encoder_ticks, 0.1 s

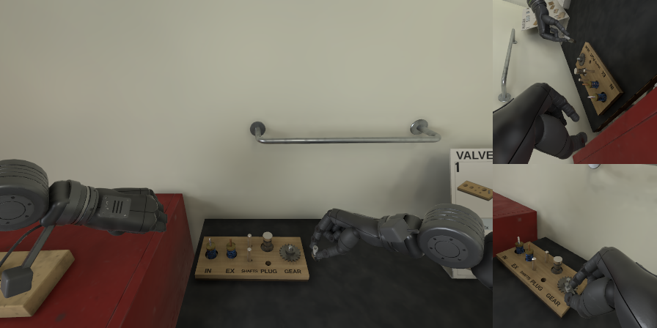R joints 74 51 -61 111 79 -47 35, 515 -79 110, -6 52 -85, 87 44 21, 0, tips 15 36 124, 16 57 126, 7 45 63, -10 43 56, -22 42 51. L joints 93 79 -68 125 93 -55 -43, 470 263 167, 56 12 -82, -21 98 0, 9, tips 15 -30 124, 15 -64 126, 7 -44 74, -10 -40 66, -21 -39 60. Torso joints 190. Base. Head 9 20. Camera 165 14 500, 87 14 -48, 15 -99 -2
2887,2631,1354,3316,2945,1510,2447,0,15,36,124,16,57,126,7,45,63,-10,43,56,-22,42,51,3103,2950,1276,3467,3108,1421,1561,9,15,-30,124,15,-64,126,7,-44,74,-10,-40,66,-21,-39,60,190,0,0,2048,2145,2277

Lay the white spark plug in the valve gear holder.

2885,2589,1351,3304,2902,1501,2559,0,16,48,120,18,45,122,7,45,63,-11,43,56,-22,42,51,3102,2950,1276,3467,3109,1422,1561,9,15,-30,124,15,-65,125,7,-43,74,-10,-40,66,-21,-39,60,190,0,0,2048,2145,2277
